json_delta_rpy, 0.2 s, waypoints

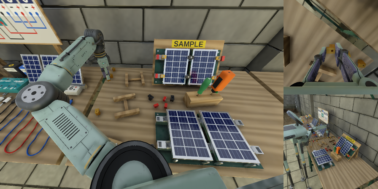R 806 117 927, 0 1 -100, 93 36 0, 26. Base. Head -11 49. Camera 233 -15 1339, 65 -13 -75, -20 -98 0

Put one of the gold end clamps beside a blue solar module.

{"arm": {"position": {"x": -31.5, "y": -25.8, "z": 37.4}, "rotation": {"roll": 0.0, "pitch": 0.0, "yaw": 5.6}, "grip": 0.13}, "base": {"forward": 0.4, "left": 0.3, "turn_left": 0.0}, "head": {"pan": 0.9, "tilt": 0.0}}
